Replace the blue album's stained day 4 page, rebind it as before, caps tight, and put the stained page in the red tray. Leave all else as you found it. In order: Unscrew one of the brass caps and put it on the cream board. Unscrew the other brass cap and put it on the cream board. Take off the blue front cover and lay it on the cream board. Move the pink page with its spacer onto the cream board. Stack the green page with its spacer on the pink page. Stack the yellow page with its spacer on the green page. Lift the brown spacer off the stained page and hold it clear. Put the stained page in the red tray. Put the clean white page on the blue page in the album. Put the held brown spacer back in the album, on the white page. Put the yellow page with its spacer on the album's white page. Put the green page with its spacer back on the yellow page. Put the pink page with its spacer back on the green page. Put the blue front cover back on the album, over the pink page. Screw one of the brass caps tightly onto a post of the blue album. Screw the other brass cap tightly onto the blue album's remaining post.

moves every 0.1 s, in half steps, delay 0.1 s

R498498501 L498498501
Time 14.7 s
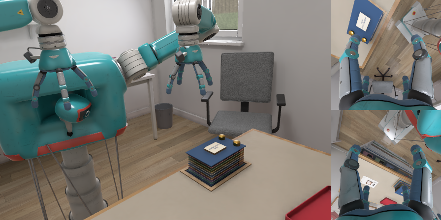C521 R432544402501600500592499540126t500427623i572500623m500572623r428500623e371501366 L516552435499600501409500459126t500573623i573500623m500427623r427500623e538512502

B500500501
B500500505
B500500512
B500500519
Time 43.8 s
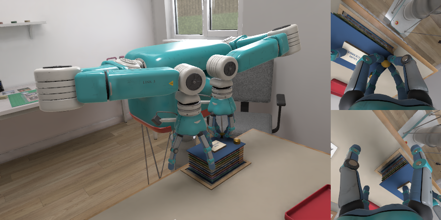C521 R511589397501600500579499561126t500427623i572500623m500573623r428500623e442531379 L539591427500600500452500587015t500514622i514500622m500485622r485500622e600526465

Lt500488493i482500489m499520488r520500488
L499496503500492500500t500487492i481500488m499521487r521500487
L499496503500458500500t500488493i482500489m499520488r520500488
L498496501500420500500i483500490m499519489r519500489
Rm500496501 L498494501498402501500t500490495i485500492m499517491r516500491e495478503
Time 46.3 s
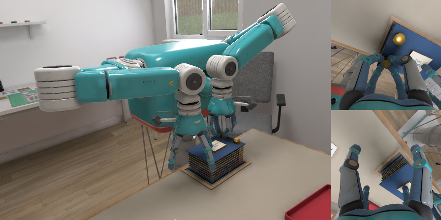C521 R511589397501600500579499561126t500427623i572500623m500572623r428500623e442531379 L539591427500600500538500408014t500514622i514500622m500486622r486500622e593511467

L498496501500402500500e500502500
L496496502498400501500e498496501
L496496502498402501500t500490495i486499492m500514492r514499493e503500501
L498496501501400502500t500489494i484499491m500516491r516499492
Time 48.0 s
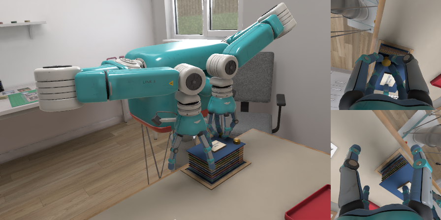C521 R511589397501600500579499561126t500427623i572500623m500573623r428500623e442531379 L539590427500600500599500511021t500518622i517500622m500483622r482500622e593511467

Rm500497501 L500500500502604499500i503500501m500497501r497500501
L500498500502606499500t500502501i503500501m500497501r498500501
L501498502499606498500t500502501i503500501r498500501
L499498503499608498500m500498501
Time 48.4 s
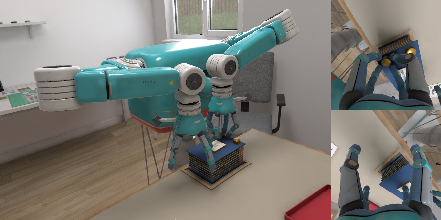C521 R511589397501600500579499561126t500427623i572500623m500572624r428500623e442531379 L539590427500600500578500438028t500521623i520500622m500479622r479500623e596516466

L499498503502608499500
Rm500498501 L500498500502606499500t500501500r499500500
L500498500499608498500
L499498503499608498500
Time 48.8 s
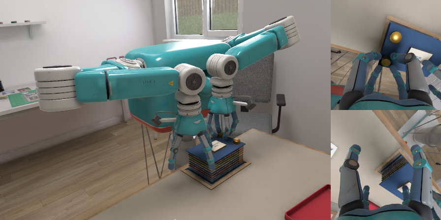C521 R511589397501600500579499561126t500427623i572500623m500573623r428500623e442531379 L539590427500600500508500400031t500522623i522500623m500478623r478500623e598520465

L498496501500606500500
L500498500502608499500
Rm500497500 L500498500501608497500
L499498503499608498500
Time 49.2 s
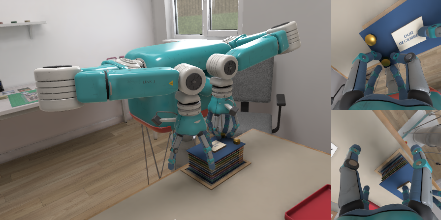C521 R511589397501600500579499561126t500427623i572500623m500573623r428500623e442531379 L539590427500600500433500426031t500523623i522500623m500478623r478500623e599524465

L499498503500608500500
L500498500502608499500
L500498500502608499500
L498498501500608500500
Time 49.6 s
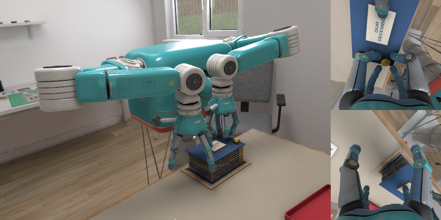C521 R511589397501600500579499561126t500427623i572500623m500573622r428500623e442531379 L539590427500600500400500498031t500523623i522500623m500478623r478500623e600527465

Rm500498502 L499498503500608500500
L499498503501608497500
L498498501499608498500
L498496501500608500500
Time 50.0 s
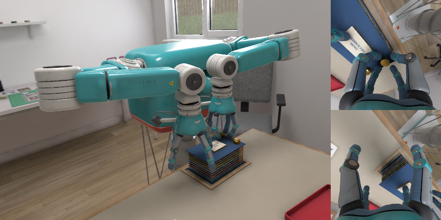C521 R511589397501600500579499561126t500427623i572500623m500573623r428500623e442531379 L539590427500600500430500571031t500523623i522500623m500478623r478500623e600530464

L500496500502608499500
Rm500497501 L500498500501608497500
L498500501499608498500
L499498503500608500500
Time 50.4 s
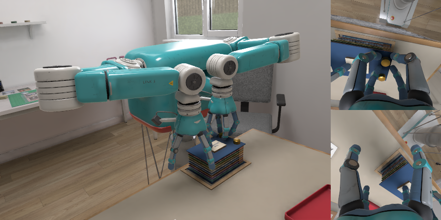C521 R511589397501600500579499561126t500427623i572500623m500573623r428500623e442531379 L539590427500600500504500600031t500523623i522500623m500478623r478500623e601532464

L501496502502608499500
L500498500502602499500
L498498501500564500500
hold
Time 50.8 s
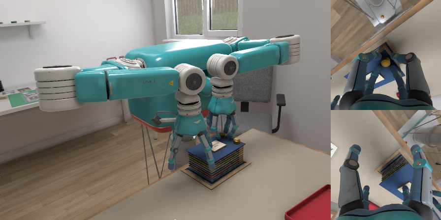C521 R511589397501600500579499561126t500427623i572500623m500573623r428500623e442531379 L539590427500600500572500570031t500523623i522500623m500478623r478500623e601534464

hold
hold
L500500500499498498500t500495500i496500501m500505500r505500500
L500502500501494497500
L498500501502490499500t500495500i495500500m500505500r505500500
